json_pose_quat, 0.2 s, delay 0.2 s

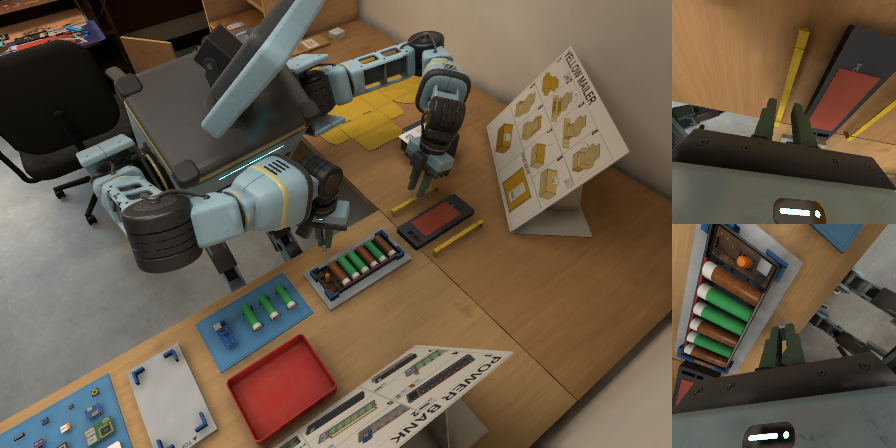R 369 46 48, 0 -1 -100, -76 -65 0, 8. L 395 324 53, -3 -25 -97, 100 -9 -1, 22. Base. Camera 852 -282 802, -51 39 -77, 64 77 -4
{"right": {"position": [0.369, 0.046, 0.048], "rotation": [0.003, 0.909, -0.416, 0.002], "gripper": 0.008}, "left": {"position": [0.395, 0.324, 0.053], "rotation": [0.081, 0.731, 0.671, -0.095], "gripper": 0.022}, "base": [0.000, 0.000, 0.000]}

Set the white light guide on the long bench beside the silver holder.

{"right": {"position": [0.369, 0.045, 0.044], "rotation": [0.003, 0.905, -0.425, 0.002], "gripper": 0.005}, "left": {"position": [0.395, 0.323, 0.053]}}
